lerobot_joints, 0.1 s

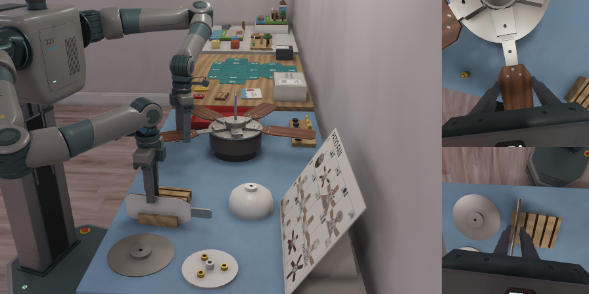R joints 63 44 -70 107 -108 96 -131, 574 -248 93, 0 0 -100, -16 99 0, 25. L joints 95 36 -113 121 -96 69 126, 491 147 111, -3 -2 -100, 65 -76 0, 84. Torso joints 714. Base. Camera 1147 -1209 771, -32 85 -43, 94 34 -1
{"right_j1.pos": 62.9, "right_j2.pos": 44.2, "right_j3.pos": -69.8, "right_j4.pos": 107.1, "right_j5.pos": -108.3, "right_j6.pos": 96.2, "right_j7.pos": -130.7, "right_grip.pos": 19, "left_j1.pos": 95.2, "left_j2.pos": 35.7, "left_j3.pos": -113.4, "left_j4.pos": 120.8, "left_j5.pos": -95.6, "left_j6.pos": 69.3, "left_j7.pos": 125.5, "left_grip.pos": 66, "t1.pos": 713.6, "forward.pos": 0.0, "left.pos": 0.0, "turn_left.pos": 0.0}

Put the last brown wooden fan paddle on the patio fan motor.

{"right_j1.pos": 61.6, "right_j2.pos": 44.1, "right_j3.pos": -70.5, "right_j4.pos": 106.2, "right_j5.pos": -109.8, "right_j6.pos": 94.6, "right_j7.pos": -131.3, "right_grip.pos": 19, "left_j1.pos": 94.9, "left_j2.pos": 36.7, "left_j3.pos": -113.5, "left_j4.pos": 119.1, "left_j5.pos": -95.0, "left_j6.pos": 69.0, "left_j7.pos": 122.8, "left_grip.pos": 58, "t1.pos": 713.6, "forward.pos": 0.0, "left.pos": 0.0, "turn_left.pos": 0.0}
